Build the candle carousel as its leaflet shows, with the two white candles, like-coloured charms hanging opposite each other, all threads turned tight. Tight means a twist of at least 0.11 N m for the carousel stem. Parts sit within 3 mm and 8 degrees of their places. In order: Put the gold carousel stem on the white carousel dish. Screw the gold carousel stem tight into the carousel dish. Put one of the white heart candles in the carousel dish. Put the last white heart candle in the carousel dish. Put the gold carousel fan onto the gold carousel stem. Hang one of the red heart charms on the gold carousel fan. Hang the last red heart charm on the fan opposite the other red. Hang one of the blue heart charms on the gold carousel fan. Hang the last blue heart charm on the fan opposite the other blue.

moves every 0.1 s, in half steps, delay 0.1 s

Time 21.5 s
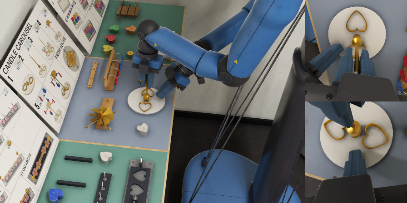C545 R513782538440578482471500596000e609703588 L502765535500600500401500513015e562702484

L498500500500386500500
L498500498500392500485
L500500500500434500500
L500500500500478500500
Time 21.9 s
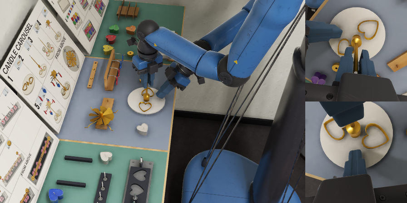C545 R513782538440578482471500596000e609703587 L502765535500600500417500444013e562702484

hold
hold
hold
L502500500500508500500
L500500500500550500500
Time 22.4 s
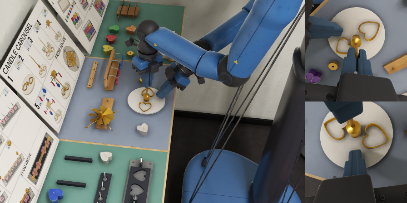C545 R513782538440578482471500596000e609702588 L501765535500600500418500443007e563702484

L500500500500594500500
L502500500500612500500
L502500500500616500500
L502500500500616498500
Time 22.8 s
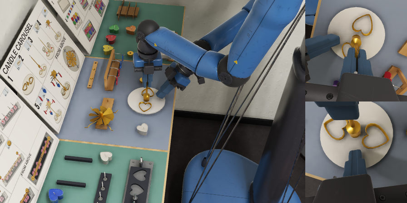C545 R513782538440578482471500596000e609702588 L501765535500600500400500509007e563702484

L502500500500616498500
L502500500500616498500
L502500500500616498500
L504500500500616498500
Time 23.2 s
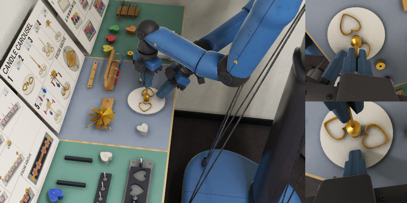C545 R513782538440578482471500596000e609702588 L501765535500600500445500584007e562702484

L504500500500616498500
L504500500500616498500
L504500500500614498500
L504500500500614498500
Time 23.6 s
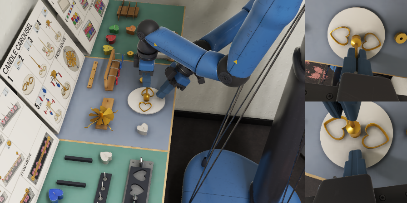C545 R513782538440578482471500596000e609702588 L501765535500600500531500595007e562702484

L504500498500616498500
L504500498500616498500
L502500498500616498500
L502500500500616498500
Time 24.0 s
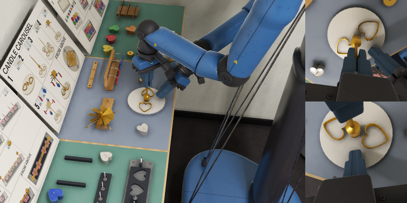C545 R513782538440578482471500596000e609702588 L501765535500600500593500536007e562702484

L502500500500616500500
L502500500500614500500
L502500500500614498500
L502500500500616498500
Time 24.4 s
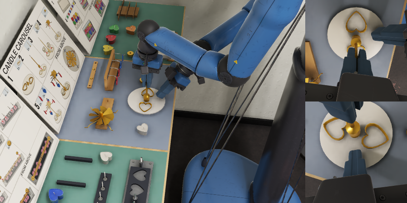C545 R513782538440578482471500596000e609702588 L501765535500600500587500450007e562702484

L500500500500616500500
L500500500500616500500
L500500500500616500500
L500500500500616500500
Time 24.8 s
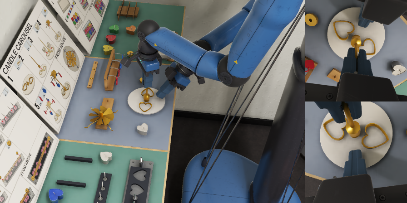C545 R513782538440578482471500596000e609703587 L502765535500600500515500401007e563702484

L500500500500606500500
L500500500500566500500
hold
hold
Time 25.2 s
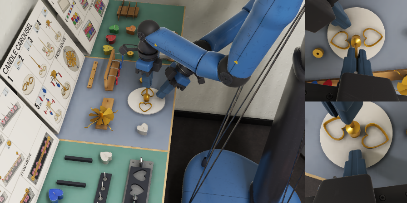C545 R513782538440578482471500596000e609702588 L501765535500600500454500411007e563702484

hold
L500500502500500500510
L500500502500500500509
hold
hold
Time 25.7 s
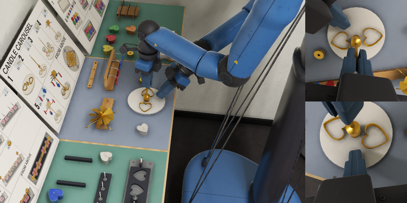C545 R513782538440578482471500596000e609703588 L502765535500600500454500411016e563702484

L498500500500474500500
L498500500500426500500
L500500500500394500500
L500500500500386500500
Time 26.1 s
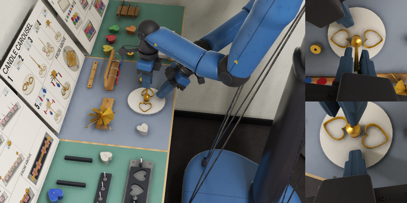C545 R513782538440578482471500596000e609703588 L502765535500600500490500400016e563702484

L500500500500386498500
L500500500500384498500
L498500500500384500500
L498500500498384500500
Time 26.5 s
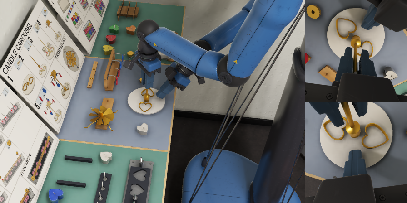C545 R513782538440578482471500596000e609703587 L502765535501600500571500430016e562702484

L500500500498384500500
L500498500500386500500
L498498500500384500500
L498500500500384500500
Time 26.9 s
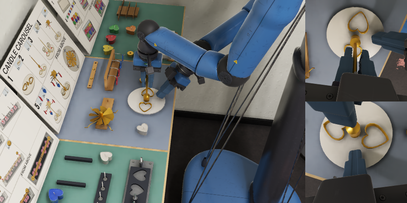C545 R513782538440578482471500596000e609703588 L502765535500600500599500511016e562702484

L500500500500384500500
L500500500500386500500
L500500500500386500500
L500500500500384500500
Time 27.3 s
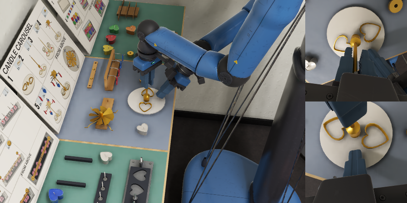C545 R513782538440578482471500596000e609703587 L501765535500600500554500584016e562702484

L500500500500384498500
L500502500500384498500
L498500500500384500500
L498500500500386500500
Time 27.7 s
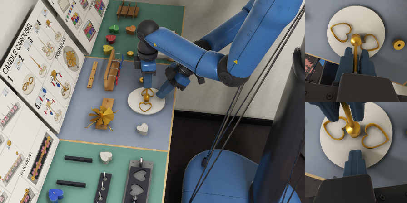C545 R513782538440578482471500596000e609703587 L502765535501600500468500595016e562702484

L500500500500384500500
L500500500498384500500
L500500502498386500500
L498500502500386500500
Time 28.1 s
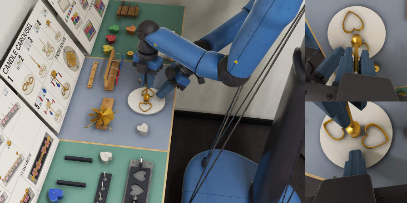C545 R513782538440578482471500596000e609703587 L502765535500600500406500535016e562702484

L498500500500384500500
L498500500500384500500
L500500500500412500485
L500500500500458500500
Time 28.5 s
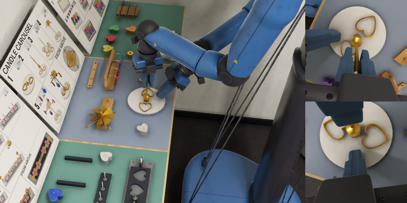C545 R513782538440578482471500596000e609703587 L501765535500600500413500451016e562702484

hold
hold
hold
hold
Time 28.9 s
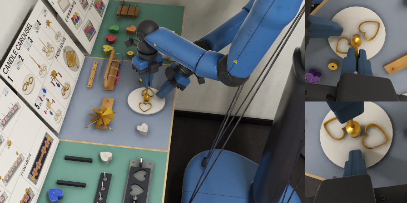C545 R513782538440578482471500596000e609702588 L501765535500600500418500442006e562702484

L502500500500528500500
L502500500500574500500
L500500500500606500500
L500500500500616500500
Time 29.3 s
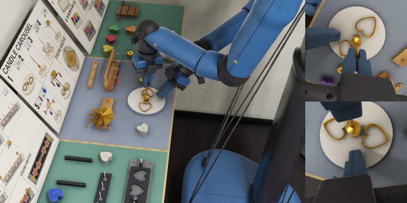C545 R513782538440578482471500596000e609702588 L501765535500600500401500487006e562702484

L500500500502616500500
L500500502502616500500
L500500502500616500500
L500500502502616498500
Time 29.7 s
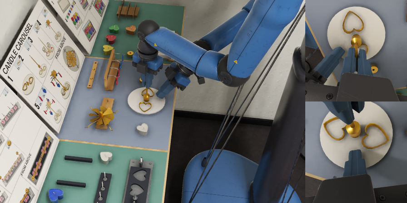C545 R513782538440578482471500596000e609702588 L501765535500600500428500569006e562702484

L500500502502616498500
L500500502500616500500
L500500502500616498500
L500500502500614498500
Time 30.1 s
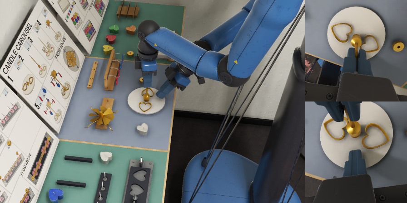C545 R513782538440578482471500596000e609702588 L501765535500600500509500600006e562702484

L500500502502614498500
L500500502500616498500
L500500502500616498500
L500500502500616498500
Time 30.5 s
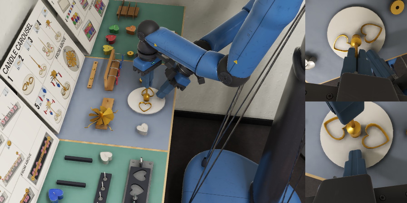C545 R513782538440578482471500596000e609702588 L501765535500600500583500556006e562702484

L500500502500616498500
L500500502500616498500
L502500502500616500500
L502500502500616500500
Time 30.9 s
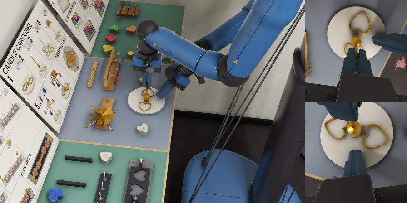C545 R513782538440578482471500596000e609702588 L501765535500600500595500470006e562702484

L502500502500616498500
L502500500500614498500
L502500500500616498500
L502500500500616498500
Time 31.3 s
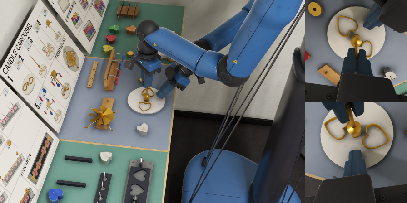C545 R513782538440578482471500596000e609702588 L501766535500600500537500407006e562702484

L502500500500616498500
L502500500500616500500
L502500500500588500500
L502500500500542498500
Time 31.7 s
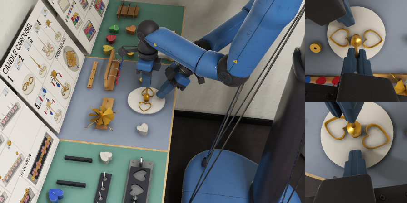C545 R513782538440578482471500596000e609702588 L501766535500600500458500409006e562702484

hold
hold
L502500500500498500510
L502500498500498500509
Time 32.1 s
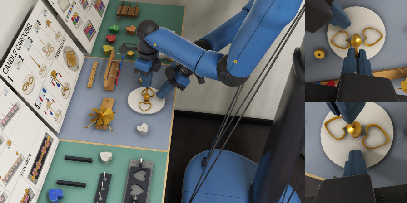C545 R513782538440578482471500596000e609702588 L501766536500600500454500411006e562702484

hold
L502500500
L500498500500492498500
L500500500500454498500
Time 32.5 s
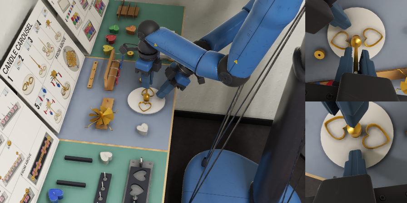C545 R513782538440578482471500596000e609703587 L502765535500600500456500410015e562702484

L498500500500412500500
L500500500500394500500
L500500500500392500500
L500500500498390500500
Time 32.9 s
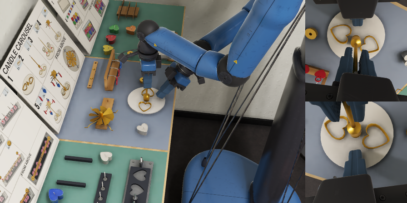C545 R513782538440578482471500596000e609703588 L502765535500600500529500404015e562702484

L500500498498392500500
L500500500500392500500
L500500500500390500500
L500500500500390500500
